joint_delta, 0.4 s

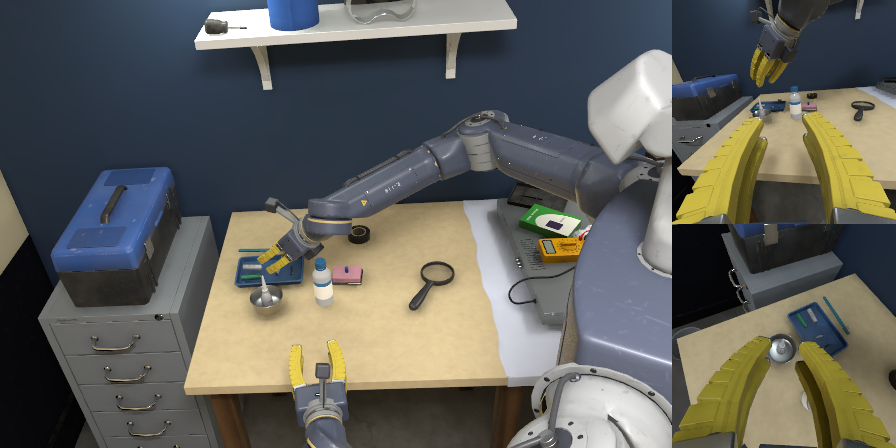R joints 75 41 -95 91 -165 64 57, 780 -269 169, 71 -3 -70, -4 -100 0, 33. L joints 57 26 -108 100 -56 -47 -40, 565 -93 135, 60 -80 0, -80 -60 0, 49. Camera 32 597 1054, 45 -68 -58, -86 -50 -8

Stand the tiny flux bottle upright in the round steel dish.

R535522496557513546486499 L500500500500501500499499
